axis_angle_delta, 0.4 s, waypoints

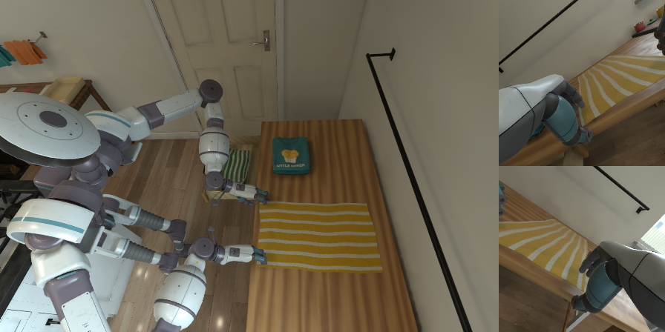R 634 -139 814, 34 1 -94, 94 0 34, 58, tips 21 19 153, 30 97 155, 6 97 154. L 633 128 815, 38 0 -93, -93 0 -38, 53, tips 21 -21 153, 30 -94 155, 5 -95 154. Base. Camera 764 -411 1886, -14 57 -81, 99 8 -12

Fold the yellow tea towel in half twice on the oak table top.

right position: 0.0 -0.1 -2.6; gripper: 5.8; thumb: 0.0 0.0 0.0; index: 0.0 0.0 0.0; middle: 0.0 0.0 0.0
left position: 0.0 0.0 -2.6; gripper: 5.4; thumb: 0.0 0.0 0.0; index: 0.0 0.0 0.0; middle: 0.0 0.0 0.0
base: 0.0 0.0 0.0
